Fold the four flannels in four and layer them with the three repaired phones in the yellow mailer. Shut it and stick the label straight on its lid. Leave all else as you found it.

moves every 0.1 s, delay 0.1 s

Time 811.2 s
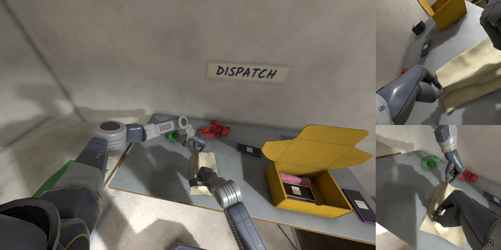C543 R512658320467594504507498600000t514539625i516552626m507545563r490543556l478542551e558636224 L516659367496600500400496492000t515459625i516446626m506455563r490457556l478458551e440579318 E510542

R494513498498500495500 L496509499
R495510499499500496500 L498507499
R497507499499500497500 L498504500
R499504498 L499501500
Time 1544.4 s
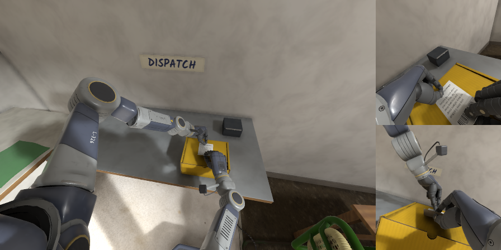C543 R524639346465560572518428568000t516542623i517552625m506545563r490543556l478542551e498609231 L525641368534593489444511418000t515460623i517449625m507456568r490459560l479459554e443546320 E510542

R501500499 Lt501492497i502509496
Lt501487494i503515493m500500498r500500499l500500499
L501506499t501486494i503516492m500500497r499499498l500499498
Li498514493r500499497
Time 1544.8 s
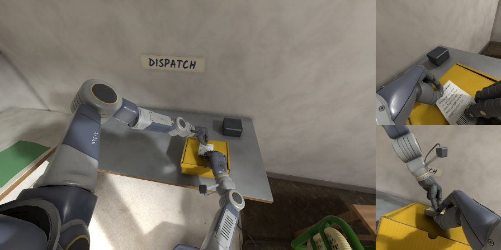C542 R524639346465560572518428567000t516541623i517552625m506545563r490543556l478542551e499609231 L525641369534593489444511418000t516459623i522450625m507456568r490459560l479459554e444547320 E510542

Lt500489495i496510495m500500497l500499498
Lt501493497i502510496m500500497r500499497l500499498
Rt500505498i501493497 Lt502489496i500514494m500499498
Rt500501500i500499500 L500503500i497513494l500500499
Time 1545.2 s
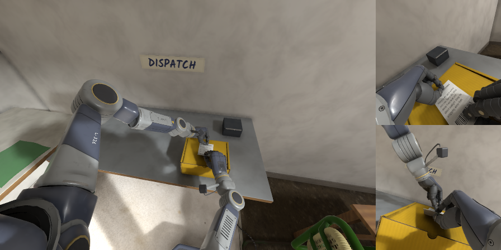C542 R524639346465560572518428568000t516541623i517552625m506545563r490543556l478542551e498609231 L526642368534593489444511418000t515456621i522450625m507456563r490457556l478458551e444547320 E510542

Rt500499500i500502500 L500502500i500515493
Rt500497500i500503500 Lt503489496i501516493
R501499498t500496500i500504500 Lt503489497
R500498496t500496500
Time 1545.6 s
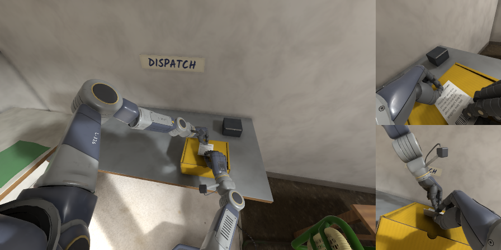C542 R524639346465560572518428568000t517539623i517554625m506545563r490543556l478542551e498609231 L526641368534593489444511418000t511455621i517450625m507455563r490457556l478458551e444547320 E510542

R499497494t499497500i499503500
R499497491 Lt506488496
R499496488t500498500e493492494 Li503517493
R498495486e489486499 Lt506493498i503513495m500499498r500499499l500500499
